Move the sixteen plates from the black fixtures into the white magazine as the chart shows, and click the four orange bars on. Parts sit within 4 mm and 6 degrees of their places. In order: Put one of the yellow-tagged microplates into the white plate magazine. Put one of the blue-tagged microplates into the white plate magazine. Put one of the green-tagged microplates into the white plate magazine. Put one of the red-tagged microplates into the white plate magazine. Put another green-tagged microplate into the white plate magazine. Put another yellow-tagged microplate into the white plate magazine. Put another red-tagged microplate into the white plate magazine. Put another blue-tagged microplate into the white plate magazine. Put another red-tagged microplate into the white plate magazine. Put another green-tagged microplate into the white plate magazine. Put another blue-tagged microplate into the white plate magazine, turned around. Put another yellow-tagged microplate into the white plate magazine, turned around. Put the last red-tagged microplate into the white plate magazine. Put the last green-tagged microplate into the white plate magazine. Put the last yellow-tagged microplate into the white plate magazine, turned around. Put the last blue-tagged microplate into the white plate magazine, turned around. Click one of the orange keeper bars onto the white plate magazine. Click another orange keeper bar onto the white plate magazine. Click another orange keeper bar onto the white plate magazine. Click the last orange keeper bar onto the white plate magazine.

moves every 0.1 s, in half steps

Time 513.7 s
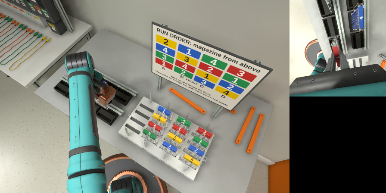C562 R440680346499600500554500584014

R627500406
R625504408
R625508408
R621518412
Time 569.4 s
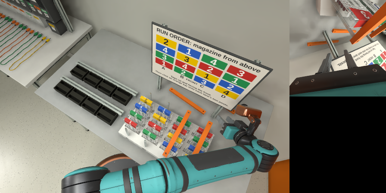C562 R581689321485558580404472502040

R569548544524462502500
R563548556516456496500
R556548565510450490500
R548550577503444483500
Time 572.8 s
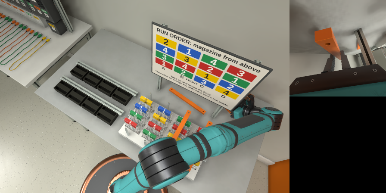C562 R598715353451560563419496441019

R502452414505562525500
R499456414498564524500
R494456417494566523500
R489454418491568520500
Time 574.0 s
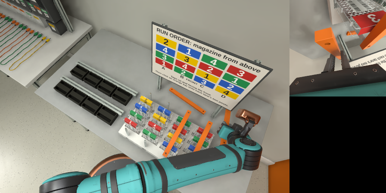C562 R585693314518573565410485542019

R421446432451544490500
R417444436456542490500
R408440447465540487500
R400438458476534484500
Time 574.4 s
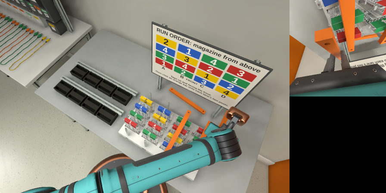C562 R572685305534584541422501563019

R390442477490526482500
R383446495503514480500
R373458510513502482500
R364468522517494486500
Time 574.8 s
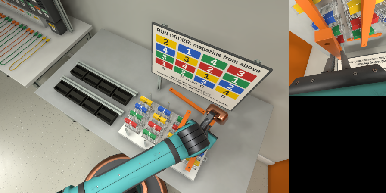C562 R553677304546580538428509569019

R358480530520488489500
R354486534520484492500
R354494537520480494500
R355498539520480497500
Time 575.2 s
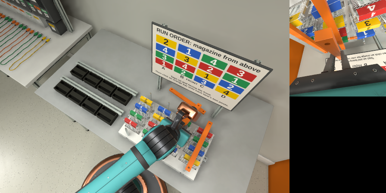C562 R531675309547573549423506564019

R363506537518480499500
R374514534517482500500
R392532530516482502500
R411546526513486502500
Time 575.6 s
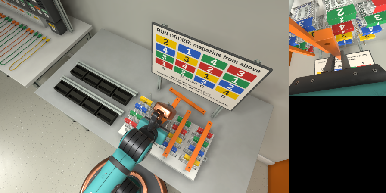C562 R513677314544568559418502558019

R439554518510490501500
R465550512
R486534506
R496520504500498500500
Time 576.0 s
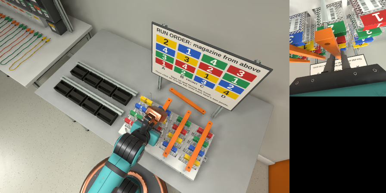C562 R505685316541566563416500554019

hold
hold
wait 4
R503500503
hold
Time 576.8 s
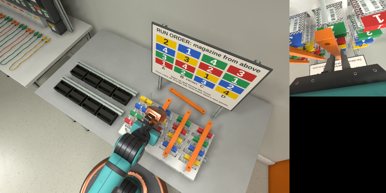C562 R505686317541566563416500554019

hold
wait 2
R500504503
R500510503499502499500
R500516503
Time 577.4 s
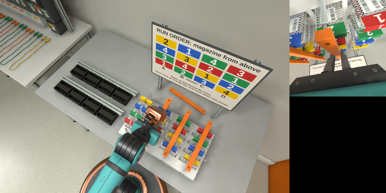C562 R506687317541566563416500554019

R500520500
R500516500
hold
R501504501500500500500
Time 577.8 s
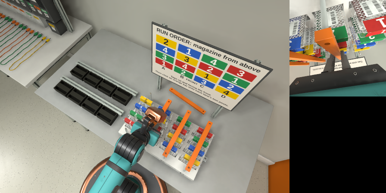C562 R506689317541566563416501554019

hold
hold
hold
R499498501500500500517
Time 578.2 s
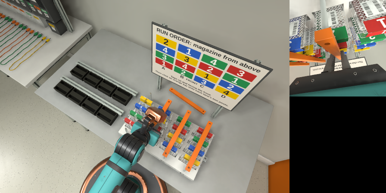C562 R506689317541566563416501555019

hold
hold
R501500501
R501502501493500504500
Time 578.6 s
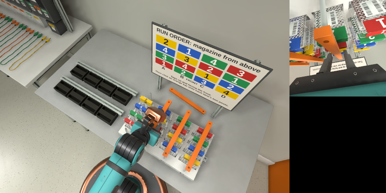C562 R506689317541566563416501555036

R503504503482500513500
R503506506466500522500
R506508509452500531500
R506510509443500536500
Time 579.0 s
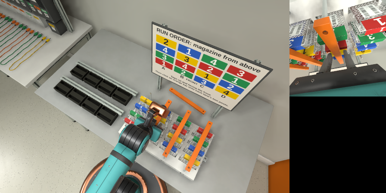C562 R506690317535578553416501555036

R506508509438500539500
R504506507435500542500
R503504506435500542500
R503502506440500539500
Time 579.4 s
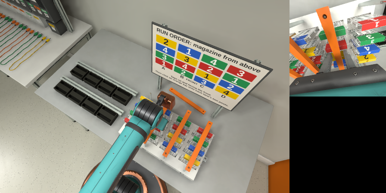C562 R507692319513597519416501554036

R501500504450500532500
R501498501464500524464
hold
R499498499
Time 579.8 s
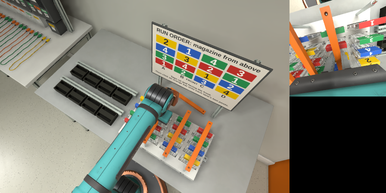C562 R507692319501600501416500554019

hold
R499504499
R499510499
R499516499
R499522499
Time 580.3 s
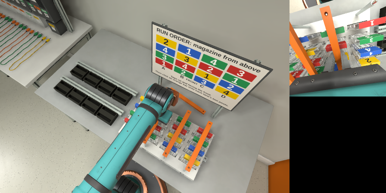C562 R507692319501600501416500554019

R499524499
hold
hold
hold
R500514500
R500506500500500500500
R500500500
R500494500
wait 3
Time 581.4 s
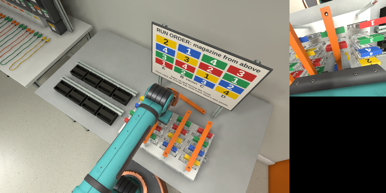C562 R507692319501600501416500554019

R499494501500500500517
hold
hold
hold
R500496497
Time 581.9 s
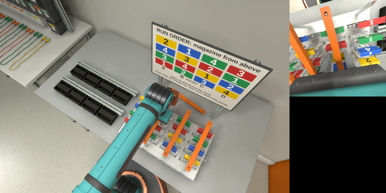C562 R507692319501600501416500554036

R500482497
R500462497
R499438499
R499424499499500501500
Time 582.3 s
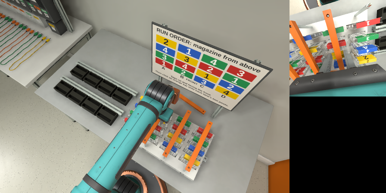C562 R507686319501600501416500554036

R499426499
R499442499
R499464499
hold
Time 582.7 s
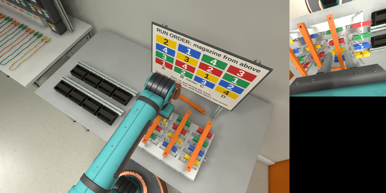C562 R507677319500600500416500554036

hold
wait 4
R497498497
hold
hold
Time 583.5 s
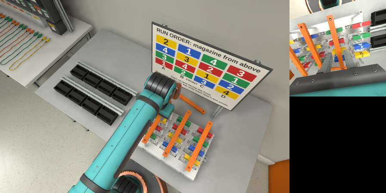C562 R507677319500600500416500554036

B499502499
B497507496
B493514491
B489523485
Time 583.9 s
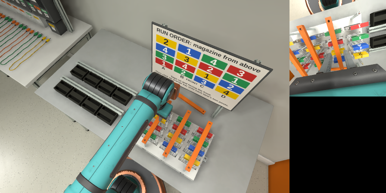C562 R505677319500600500417500556036

B486531480
B483538475
B480545471
B477551467
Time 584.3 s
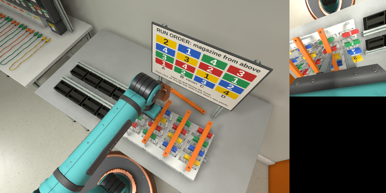C562 R493677319500600500421500562036

B475556464
B473561461
B472565458
B471567457
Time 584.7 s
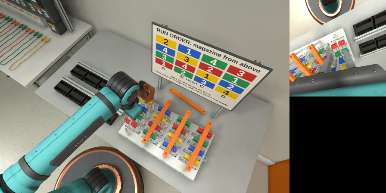C562 R476677320500600500429500570036

B470569456
R499498499 B470569455
B470569455
B471567457
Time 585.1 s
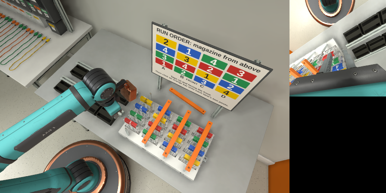C562 R457677324500600500438500579036

B472565459
B473562460
B474557463
B477552466
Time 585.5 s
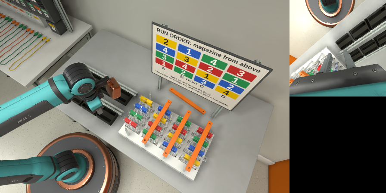C562 R440676330500600500447500585036

B480546470
B482540474
B485532480
B489524485
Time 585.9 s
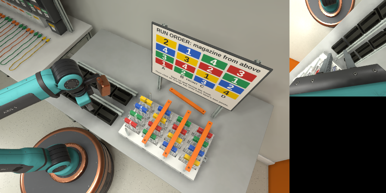C562 R430676335500600500453500588036

B493516489
B496508494
hold
hold
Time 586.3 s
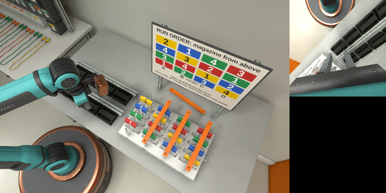C562 R429676335500600500454500589036

hold
hold
R513504513496500496464
R532512530492498491500
R559524554487498484500
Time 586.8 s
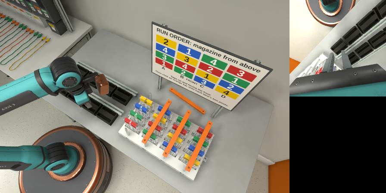C562 R430677337501600498454502589013

R582534574483496480500
R594538587479496476500
R601542594478494474500
R603542595478494474500
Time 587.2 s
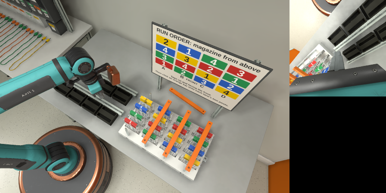C562 R444683349513598488454517587000

R603542595479494473500
R601540594479494473500
R601538594479494473500
R601540594479492473500
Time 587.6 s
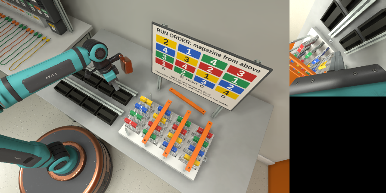C562 R461690364526594477454534582000

R604538594478492474500
R601538591479494476500
R600536584480498480500
R598536580483500483500
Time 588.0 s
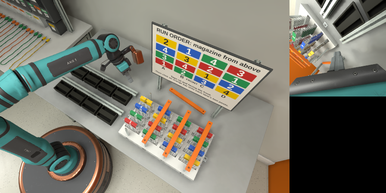C562 R477696379539586467457549576000

R598536574483504486500
R603538570483508489500
R606538567485512490500
R606538562484514493500
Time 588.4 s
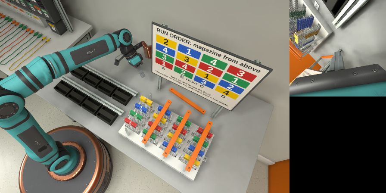C562 R491701389543581459462557573000

R603536550484516493500
R600536536483518494500
R599534518482520496500
R600534494477522497500
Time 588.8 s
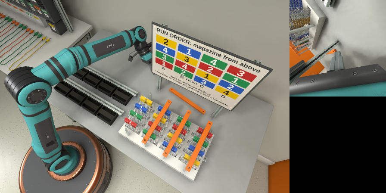C562 R510708397540574447472565570000

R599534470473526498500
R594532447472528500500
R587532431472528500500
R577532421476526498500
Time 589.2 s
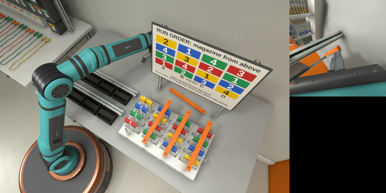C562 R525714391531566431481575564000

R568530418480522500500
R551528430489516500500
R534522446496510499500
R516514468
